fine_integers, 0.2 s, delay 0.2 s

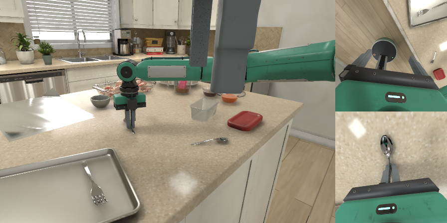R 656 -611 14, 0 1 -100, -92 -38 -1, 6. L 496 -71 325, 0 0 -100, 0 -100 0, 110. Camera 540 127 351, -3 -93 -35, -100 2 3
65571,-61147,1447,-26060,17367,61,606,49609,-7087,32520,-31396,-3,33,11000

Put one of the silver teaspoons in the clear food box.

65599,-61139,2492,-26127,17250,-42,51,49611,-7086,32519,-31405,-6,23,11000
